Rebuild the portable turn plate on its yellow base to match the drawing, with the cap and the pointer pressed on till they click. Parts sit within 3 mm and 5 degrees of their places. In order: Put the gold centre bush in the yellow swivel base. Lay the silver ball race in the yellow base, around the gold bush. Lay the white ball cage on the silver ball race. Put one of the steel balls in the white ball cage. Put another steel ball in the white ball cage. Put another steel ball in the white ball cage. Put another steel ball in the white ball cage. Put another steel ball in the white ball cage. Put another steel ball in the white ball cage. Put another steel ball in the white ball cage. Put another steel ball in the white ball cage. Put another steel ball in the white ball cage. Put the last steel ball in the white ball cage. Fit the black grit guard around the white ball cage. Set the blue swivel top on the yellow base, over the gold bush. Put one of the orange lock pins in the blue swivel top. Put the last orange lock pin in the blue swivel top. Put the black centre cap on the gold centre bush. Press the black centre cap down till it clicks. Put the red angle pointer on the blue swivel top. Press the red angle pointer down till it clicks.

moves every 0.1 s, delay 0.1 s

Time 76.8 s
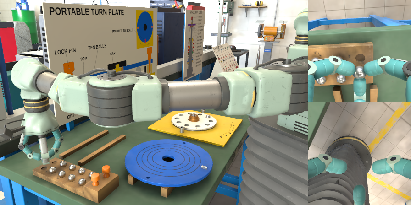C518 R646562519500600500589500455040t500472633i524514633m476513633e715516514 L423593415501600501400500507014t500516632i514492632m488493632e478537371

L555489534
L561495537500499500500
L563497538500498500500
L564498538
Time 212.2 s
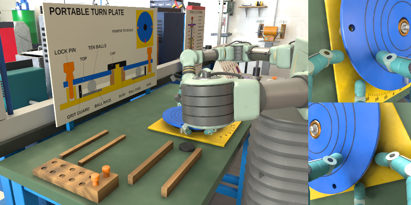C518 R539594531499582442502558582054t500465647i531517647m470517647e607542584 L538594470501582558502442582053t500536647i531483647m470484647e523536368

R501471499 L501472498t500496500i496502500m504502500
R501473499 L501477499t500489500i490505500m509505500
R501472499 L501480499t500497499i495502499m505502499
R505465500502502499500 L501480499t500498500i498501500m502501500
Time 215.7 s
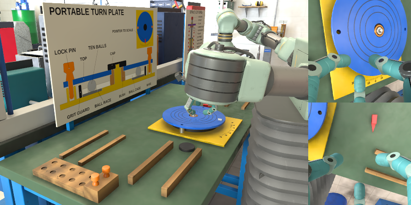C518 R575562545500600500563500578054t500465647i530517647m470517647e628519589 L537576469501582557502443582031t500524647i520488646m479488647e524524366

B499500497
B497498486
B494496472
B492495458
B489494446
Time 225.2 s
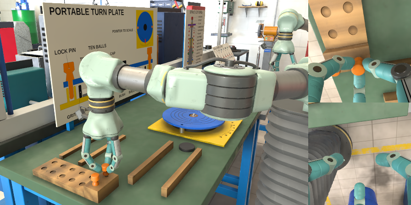C518 R648562562500600500593500538054t500465647i530517647m470517647e716519574 L467588398501600501519499598013t500513646i514492646m487492646e530531364

L503472502
L507468508
L516472523
L527481539
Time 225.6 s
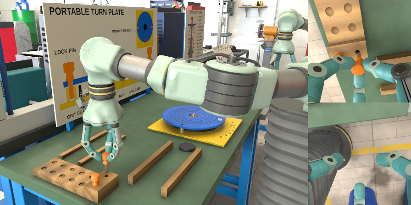C518 R648562562500600500593500538054t500465647i530517647m470517647e716519574 L468580399500600501519499598013t500513646i514492646m487492646e530529364

L535489551
L540495557
L541497559
L542498560
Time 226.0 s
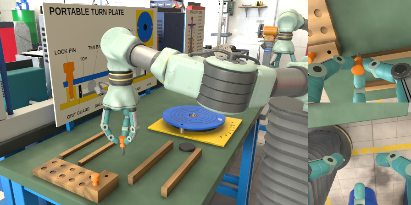C518 R648562562500600500593500538054t500465647i530517647m470517647e716519574 L479576415500600500519500598013t500513646i514492646m487492646e529528365

L542498560
L542498561e487490526
L542498560e486489530
L542498561e485488535
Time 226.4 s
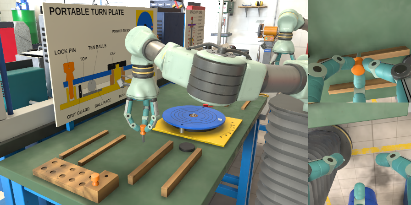C518 R648562562500600500593500538054t500465647i530517647m470517647e716519574 L492576434500600500519500598013t500513646i514492646m487492646e526526371

L542499560
L542499560
L542499560
L542499560
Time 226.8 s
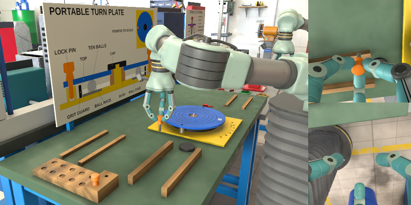C518 R648562562500600500593500538054t500465647i530517647m470517647e716519574 L507576456500600500519500598013t500513646i514492646m487492646e520522387

L541499560
L541499560
L541498560
L542499560
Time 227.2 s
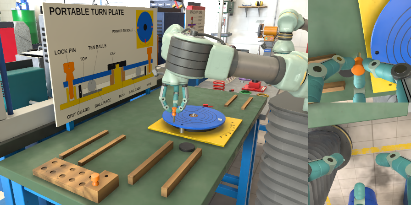C518 R648562562500600500593500538054t500465647i530517647m470517647e716519574 L518576473500600500519500598013t500513646i514492646m487492646e517520400

L542498560
L542499560
L541499560
L541499560
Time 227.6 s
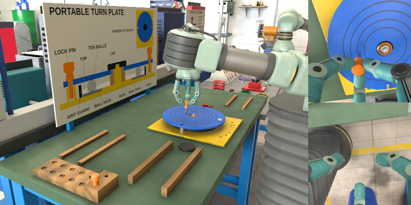C518 R649562562500600500593500538054t500465647i530517647m470517647e716519574 L531576492500600500519500598013t500513646i514492646m487492646e517519421

L541499560
L541499559
L539499555
L535500549
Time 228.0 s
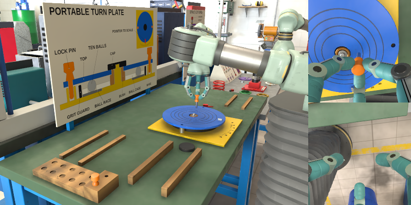C518 R649562562500600500593500538054t500465647i530517647m470517647e716519574 L544576512500600500519500598013t500513646i514492646m487492646e521518442

L526504537
L517508525
L509507513
hold
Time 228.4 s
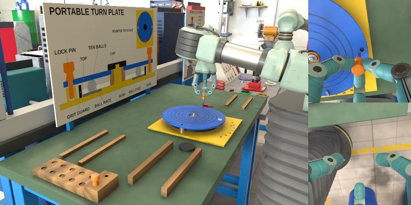C518 R649562562500600500593500538054t500465647i530517647m470517647e716519574 L553578524500600500519500598013t500513646i514492646m487492646e527519457

hold
hold
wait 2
L500499498
L500500497
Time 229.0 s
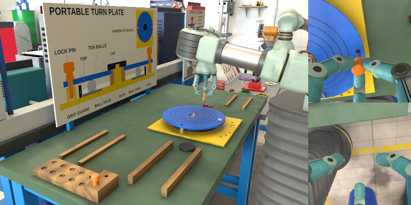C518 R649562562500600500593500538054t500465647i530517647m470517647e716519574 L553579525500600500519500598013t500513646i514492646m487492646e528520459

hold
L499499497
hold
hold
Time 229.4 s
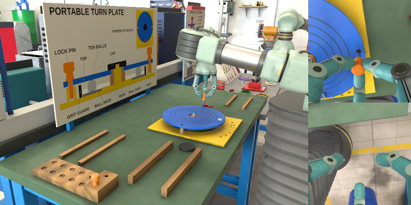C518 R649562562500600500593500538054t500465647i530517647m470517647e716519574 L553579525500600500519500598013t500513646i514492646m487492646e528520458

hold
L500499499
L501501499
L501504500499500501500
L501506500
L501506500
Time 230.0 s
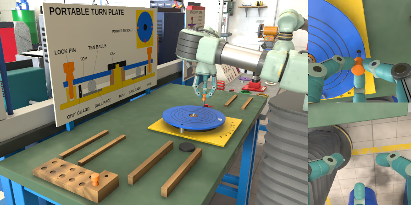C518 R649562562500600500593500538054t500465647i530517647m470517647e716519574 L553580525500600500519500598013t500513646i514492646m487492646e528520459

L501506499
L501506499
L500506499
L500506499
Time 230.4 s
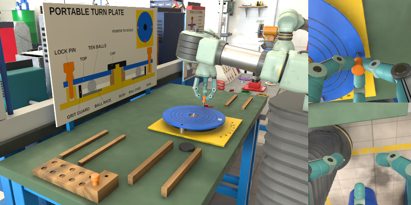C518 R649562562500600500593500538054t500465647i530517647m470517647e716519574 L553582525499600499519501598013t500513646i514492646m487492646e528522459

L500507499
L501507499
L501507499
L500506498
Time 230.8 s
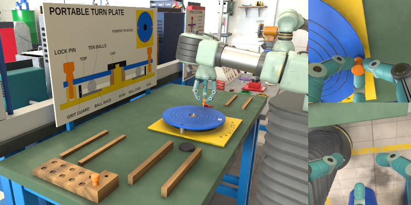C518 R649562562500600500593500538054t500465647i530517647m470517647e716519574 L553585525499600499519501598013t500513646i514492646m487492646e528523460

L500506498
L500506498
L500507499
L500506499
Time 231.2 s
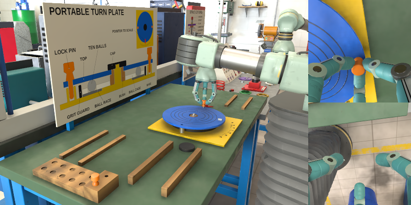C518 R649562562500600500593500538054t500465647i530517647m470517647e716519574 L553587525499600499519501598013t500513646i514492646m487492646e528525460

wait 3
Lt500492496i489507494m512506494
Lt500499500i499501500m501501500
Lt500501500i501499500m499499500
Lt500503500i502499500m498499500
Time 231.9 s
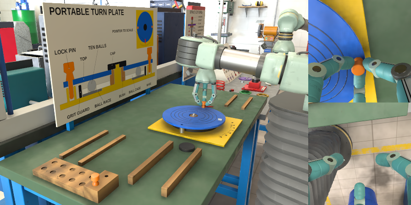C518 R649562562500600500593500538054t500465647i530517647m470517647e716519574 L553588525499600499519501598016t500514647i515491646m486492647e528526460

Lt500504499i503499499m497498499
Lt500509500i506497500m494497500
Li506497500m494497500
Li503498501
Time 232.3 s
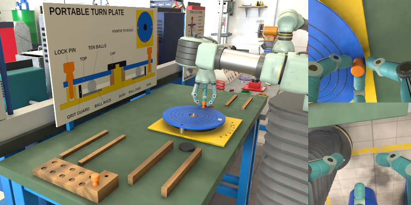C518 R649562562500600500593500538054t500465647i530517647m470517647e716519574 L553589525499600499519501598027t500521646i519489646m482489646e528526460

hold
hold
L500495498
L500489498
L498481495
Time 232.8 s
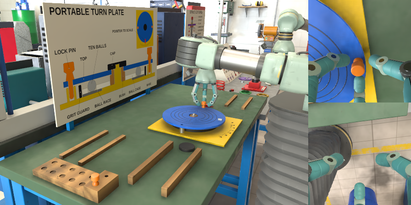C518 R649562562500600500593500538054t500465647i530517647m470517647e716519574 L553589525499600499519501598033t500524646i521488647m479488646e528526460

L494475488
L486476476
L476483461
L468491449
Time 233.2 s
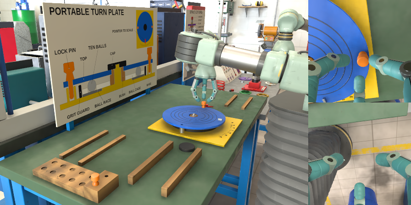C518 R649562562500600500593500538054t500465647i530517647m470517647e716519574 L551581521499600500519501598033t500524646i521488647m479488646e525521453

L463496442
L462498440
L462499440
L462499440
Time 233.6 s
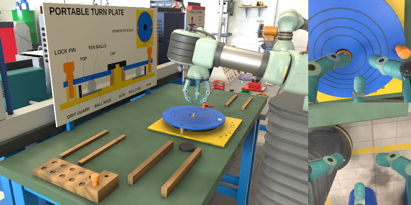C518 R649562562500600500593500538054t500465647i530517647m470517647e716519574 L540580506499600500519500598033t500524646i521488647m479488646e520520439

L462499440
L462499439
L462499439
L463499440
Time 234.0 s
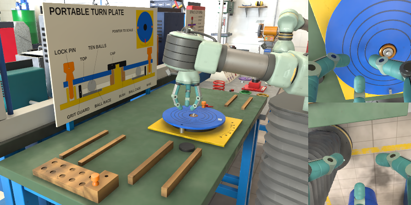C518 R649562562500600500593500538054t500465647i530517647m470517647e716519574 L528580487500600500519500598033t500524646i521488647m479488646e516520418

L463499440
L463499440
L462499440
L462499440
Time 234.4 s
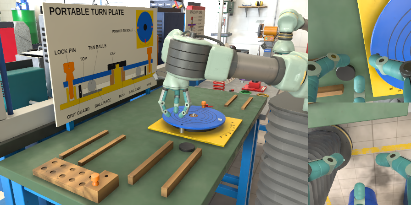C518 R649562562500600500593500538054t500465647i530517647m470517647e716519574 L515580468500600500519500598033t500524646i521488647m479488646e517521398

L462499440
L463499440
L463499440500500500500
L463499440
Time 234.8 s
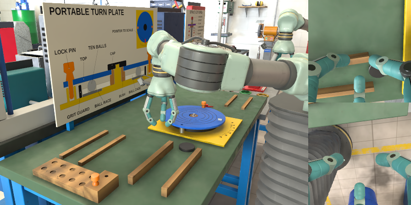C518 R648562562500600500593500538054t500465647i530517647m470517647e716519574 L503580449500600500519500598033t500524646i521488647m479488646e522524381

L463499440
L463499441
L463499441
L463499441
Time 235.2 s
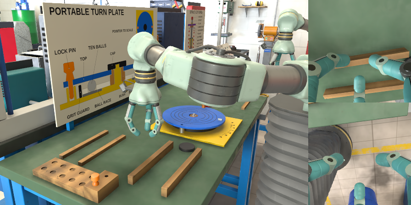C518 R648562562500600500593500538054t500465647i530517647m470517647e716519574 L490580431500600500519500598033t500524646i521488647m479488646e527527370

L463499440
L463499440
L463498440
L464498442
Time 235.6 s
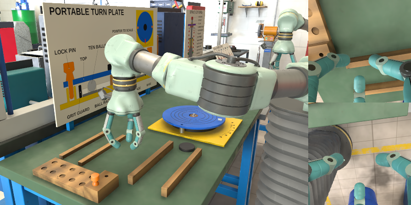C518 R648562562500600500593500538054t500465647i530517647m470517647e716519574 L476580409500600500519500598033t500524646i521488647m479488646e530530364

L467499447
L472500455
L479501465
L486501476
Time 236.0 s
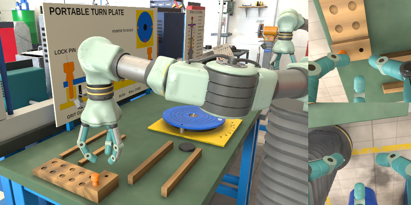C518 R648562562500600500593500538054t500465647i530517647m470517647e716519574 L466581394501600500519499598033t500524646i521488647m479488646e530529365

hold
hold
hold
hold
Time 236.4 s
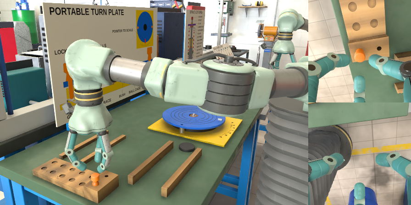C518 R648562562500600500593500538054t500465647i530517647m470517647e716519574 L462581389500600500519500598033t500524646i521488647m479488646e529529366

hold
hold
hold
L502498501
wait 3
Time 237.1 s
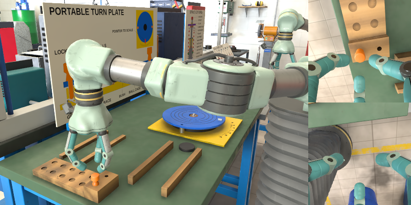C518 R648562562500600500593500538054t500465647i530517647m470517647e716519574 L462581389500600500519500598033t500524646i521488647m479488646e529529366

L502502501
L502508501
L502514500
L502518500
L501518500
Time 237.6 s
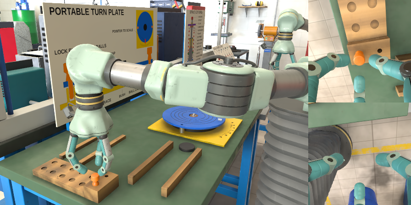C518 R648562562500600500593500538054t500465647i530517647m470517647e716519574 L462584389500600500519500598033t500524646i521488647m479488646e529530366

L501515500
L502509500
hold
L502500500
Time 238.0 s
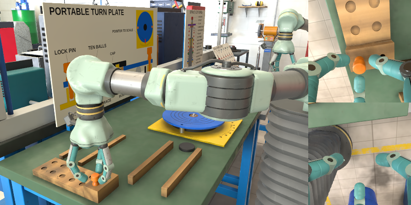C518 R648562562500600500593500538054t500465647i530517647m470517647e716519574 L462590389500600500519500598033t500524646i521488647m479488646e529532365

Lt500496500i496502500m503502500
Lt500495500i496503500m504502500
Lt500495500i496503500m504502500
Lt500495500i495503500m504502500
